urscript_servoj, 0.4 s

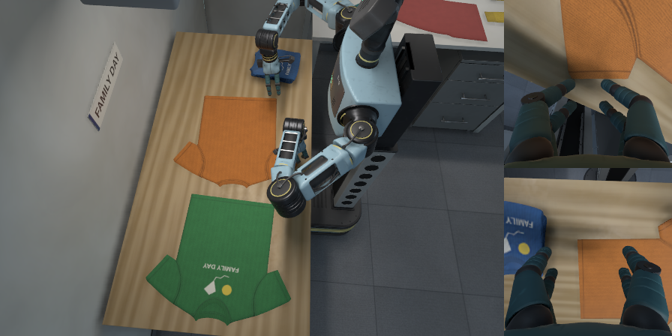R joints 78 59 -83 130 92 -94 -19, 322 -176 941, -17 0 -98, -1 100 0, 100, tips 19 -59 133, 19 57 134, -19 57 134, -19 -57 134. L joints 80 45 -114 140 -112 69 40, 219 99 835, -14 -10 -99, 53 -85 1, 35, tips 19 26 131, 19 -25 131, -19 -25 131, -19 25 131. Torso joints 700. Base. Camera 353 767 2039, 3 -44 -90, -100 -6 0
servoj([1.3574, 1.0225, -1.4536, 2.2763, 1.6087, -1.6472, -0.3313]) # right
rq_move(26) # right
set_thumb([0.019, -0.059, 0.133]) # right
set_index([0.019, 0.057, 0.134]) # right
set_middle([-0.019, 0.057, 0.134]) # right
set_ring([-0.019, -0.057, 0.134]) # right
servoj([1.3904, 0.7897, -1.9972, 2.4461, -1.9607, 1.2123, 0.7003]) # left
rq_move(176) # left
set_thumb([0.019, 0.026, 0.131]) # left
set_index([0.019, -0.025, 0.131]) # left
set_middle([-0.019, -0.025, 0.131]) # left
set_ring([-0.019, 0.025, 0.131]) # left
set_torso([0.700])
set_base([0.000, 0.000, 0.0000])

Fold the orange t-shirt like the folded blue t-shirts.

servoj([1.3110, 1.0308, -1.4880, 2.2849, 1.5428, -1.6059, -0.3335]) # right
rq_move(40) # right
set_thumb([0.019, -0.052, 0.131]) # right
set_index([0.019, 0.052, 0.131]) # right
set_middle([-0.019, 0.052, 0.131]) # right
set_ring([-0.019, -0.052, 0.131]) # right
set_ring([-0.019, 0.026, 0.131]) # left
set_base([0.000, 0.000, 0.0001])
